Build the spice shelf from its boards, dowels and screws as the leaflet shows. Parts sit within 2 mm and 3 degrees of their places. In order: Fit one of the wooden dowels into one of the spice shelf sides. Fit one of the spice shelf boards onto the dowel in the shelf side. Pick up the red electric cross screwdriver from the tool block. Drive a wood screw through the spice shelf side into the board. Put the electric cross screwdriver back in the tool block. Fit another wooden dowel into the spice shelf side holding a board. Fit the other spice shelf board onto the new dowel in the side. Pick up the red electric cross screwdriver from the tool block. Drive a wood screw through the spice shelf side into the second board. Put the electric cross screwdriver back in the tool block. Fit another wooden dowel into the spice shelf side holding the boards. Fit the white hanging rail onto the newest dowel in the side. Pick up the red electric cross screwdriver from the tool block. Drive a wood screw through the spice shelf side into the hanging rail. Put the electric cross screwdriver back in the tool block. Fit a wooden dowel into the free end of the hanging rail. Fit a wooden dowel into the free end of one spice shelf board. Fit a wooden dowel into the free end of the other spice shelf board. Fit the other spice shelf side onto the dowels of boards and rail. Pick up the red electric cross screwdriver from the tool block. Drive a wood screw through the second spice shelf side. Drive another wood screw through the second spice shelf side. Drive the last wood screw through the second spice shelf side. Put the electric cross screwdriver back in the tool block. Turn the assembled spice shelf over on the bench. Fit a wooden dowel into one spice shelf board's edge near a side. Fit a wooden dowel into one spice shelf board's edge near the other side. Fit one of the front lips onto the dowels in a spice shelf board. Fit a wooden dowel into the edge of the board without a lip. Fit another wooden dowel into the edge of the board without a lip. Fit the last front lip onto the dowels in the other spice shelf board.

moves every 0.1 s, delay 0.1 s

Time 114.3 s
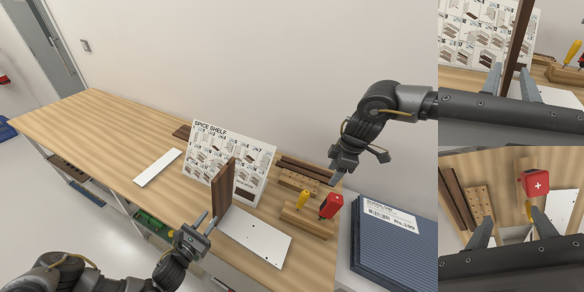C542 R596629355499600499460499408066e627539307 L491660333555501584584499445032e401630277 E494542

R501528547
R501535542
R500537538
R500532528
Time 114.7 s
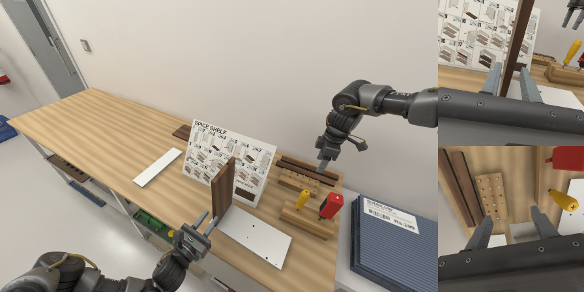C542 R596638375499600499460499408066e612546320 L491660333555501584584499445032e401630277 E494542

R500523518
R501512508
hold
hold
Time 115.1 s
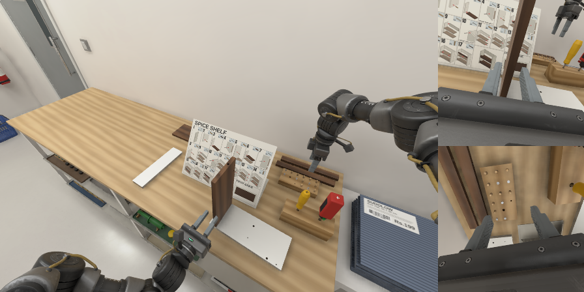C542 R597648383499600499460499408066e602554326 L491660333555501584584499445032e401630276 E494542

hold
hold
R499502500 L499503500
R500508500e501507500 L500508500e500508499
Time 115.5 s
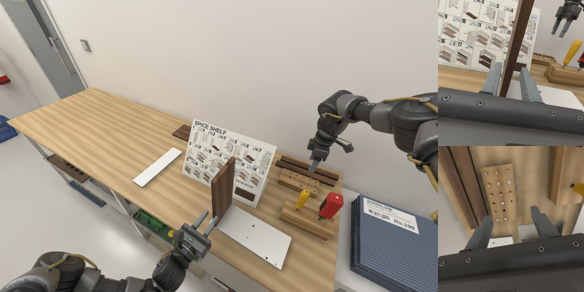C542 R597648383499600500460500408066e602554326 L491660333555501584584499445032e401630277 E494542

R500517499e501516500 L500517499e500517499
R500524499e500523500 L500524500e501523499
R500527501e500525500 L500527500e501524498
R500526501e500525500 L500526500e501523499
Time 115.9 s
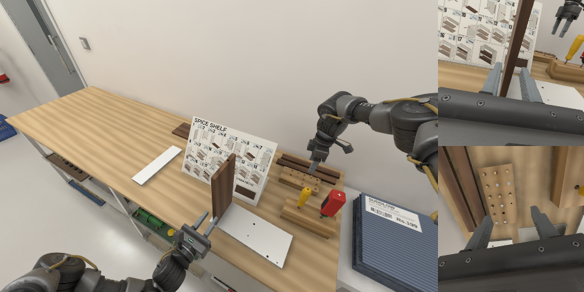C542 R597649383499600500460500408066e602555327 L491661333555501584584499445032e401630276 E494542

R500523500e500523500 L500523500e500522500
R500520500e501521500 L500521500e500521500
R500516500e501518499 L500517499e498520501
R500509500e502511499 L500510499e497514502
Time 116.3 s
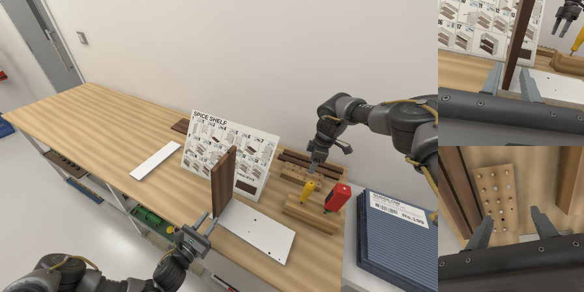C542 R597650383499600500460500408066e602555326 L491662333555501584584499445032e401630276 E494542

hold
hold
hold
hold
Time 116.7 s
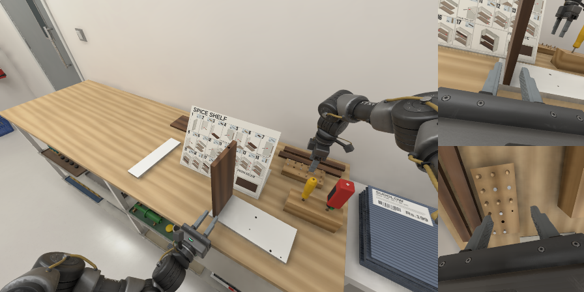C542 R597648383499600500460500408066e602554326 L491660333555501584584499445032e401630276 E494542

hold
R500506500500499500460
R499512500500498500460
R500521500500496499460
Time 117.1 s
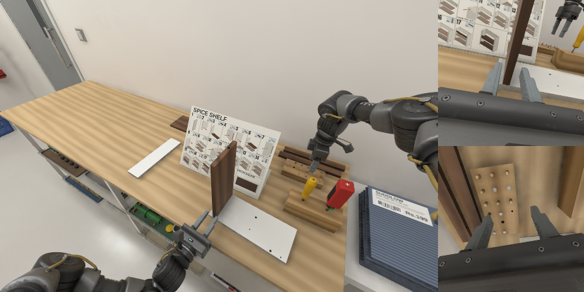C542 R597649383499600500461500408066e602554326 L491661333555501584584499445032e401630276 E494542

R500528500500495499463
R500527499500495500500
R500519500500497500500
R500509500
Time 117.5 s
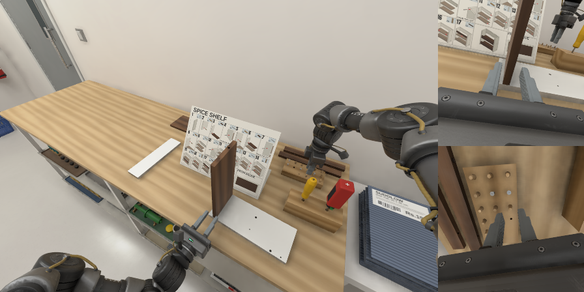C542 R597659383500600499467499406022e599562327 L491661333555501584584499445032e401630276 E494542

hold
hold
hold
hold
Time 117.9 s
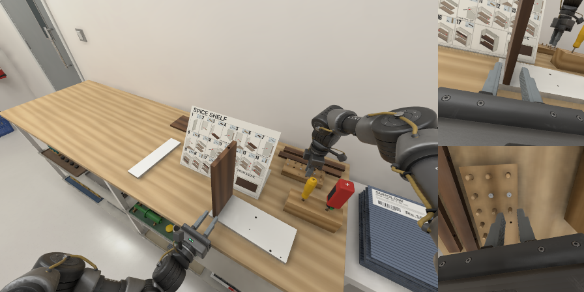C542 R597661383500600499467500406022e598563328 L491661333555501584584499445032e401630276 E494542

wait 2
R500502500500499500500
R500506501
R500511501
R501513500
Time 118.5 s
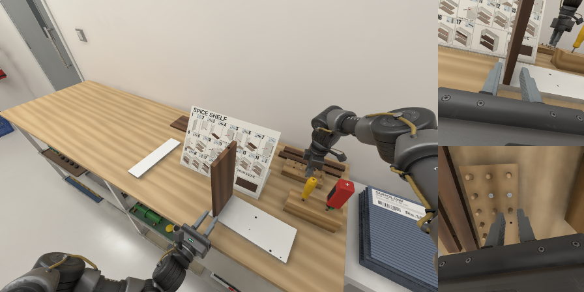C542 R597663383500600500468500405022e597565328 L491661333555501584584499445032e401630276 E494542

R501512499
R500508500
hold
hold
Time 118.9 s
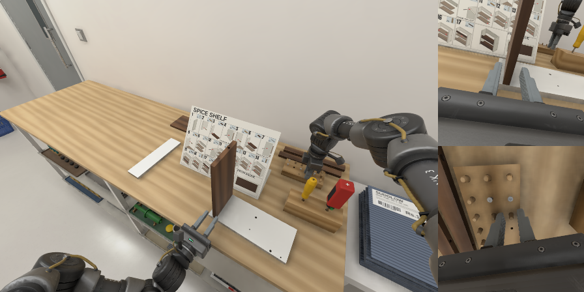C542 R597667383500600499468499405022e596567328 L491661333555501584584499445032e401630276 E494542

R500500500
R500500500501500500478
hold
R500499500500500500500
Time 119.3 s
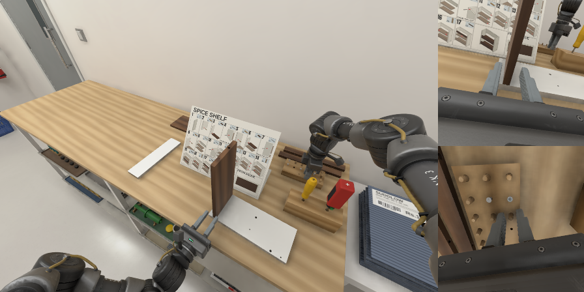C542 R597667383500600500468500405007e597567328 L491661333555501584584499445032e401630276 E494542

hold
R500500500
hold
hold
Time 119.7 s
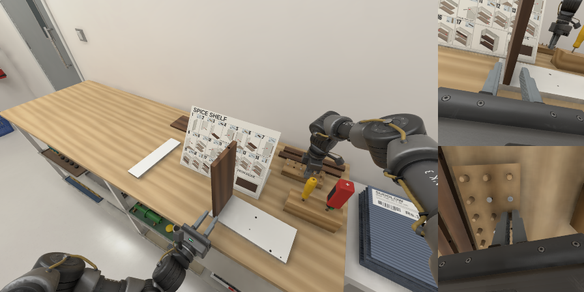C542 R597667383500600500468500405006e596568328 L491661333555501584584499445032e401630276 E494542

hold
R500497500
R500492500
R500484499
R498476498
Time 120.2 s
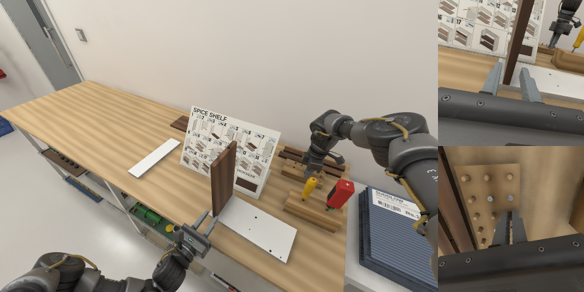C542 R597665383500600500468500405006e597567328 L491661333555501584584499445032e401630276 E494542

R493467494500497500500
R485462489500494500500
R476460481500491500500
R467462475499489500500
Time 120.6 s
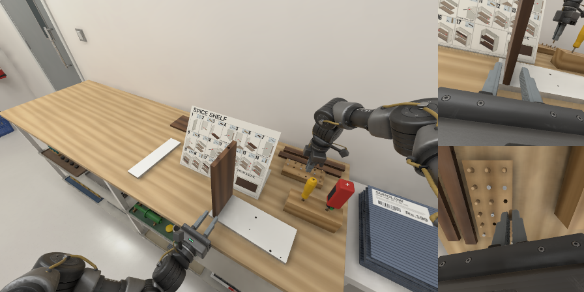C542 R591650379500600501475501403006e605553325 L491661333555501584584499445032e401630276 E494542

R461467471499488500500
R458472469499488500500
R458480468499488501500
R457487468499488501500
